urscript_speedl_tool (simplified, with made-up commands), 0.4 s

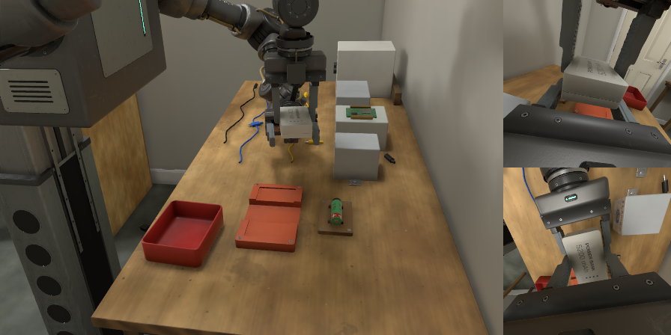R 71 310 791, 0 100 -1, 100 0 -1, 57. L 69 354 776, -1 -1 -100, -100 0 1, 76. Base. Camera 1308, -2 47 88, 100 4 0

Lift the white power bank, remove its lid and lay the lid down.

right: speedl(in_tool([0.001, 0.000, 0.034, 0.00, 0.00, 0.00]), a=5)
right: rq_move(145)
left: speedl(in_tool([0.000, 0.000, 0.000, 0.00, 0.00, 0.00]), a=5)
left: rq_move(79)
set_base([0.000, 0.000, 0.000])
